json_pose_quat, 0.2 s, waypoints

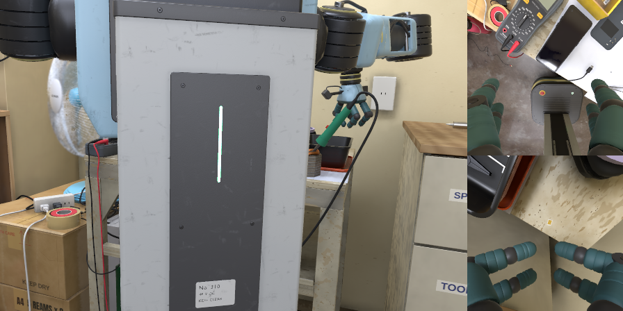R 508 -538 697, 0 -14 -99, 100 5 -1, 18, tips 19 -17 109, 19 18 109, -19 18 109, -19 -18 109. L 452 101 795, 0 0 -100, 0 -100 0, 112, tips 19 66 131, 19 -66 131, -19 -66 131, -19 66 131. Base. Camera -582 83 841, 95 -23 -19, -22 -97 3
{"right": {"position": [0.508, -0.538, 0.697], "rotation": [0.048, 0.689, 0.721, -0.053], "gripper": 0.018, "thumb": [0.019, -0.017, 0.109], "index": [0.019, 0.018, 0.109], "middle": [-0.019, 0.018, 0.109], "ring": [-0.019, -0.018, 0.109]}, "left": {"position": [0.452, 0.101, 0.795], "rotation": [0.001, -1.000, 0.000, 0.001], "gripper": 0.112, "thumb": [0.019, 0.066, 0.131], "index": [0.019, -0.066, 0.131], "middle": [-0.019, -0.066, 0.131], "ring": [-0.019, 0.066, 0.131]}, "base": [0.000, 0.000, 0.000]}

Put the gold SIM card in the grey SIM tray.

{"right": {"position": [0.512, -0.546, 0.652], "rotation": [0.054, 0.760, 0.644, -0.067], "gripper": 0.013, "thumb": [0.019, -0.014, 0.107], "index": [0.019, 0.015, 0.107], "middle": [-0.019, 0.015, 0.107], "ring": [-0.019, -0.015, 0.107]}, "left": {"position": [0.452, 0.101, 0.794]}}
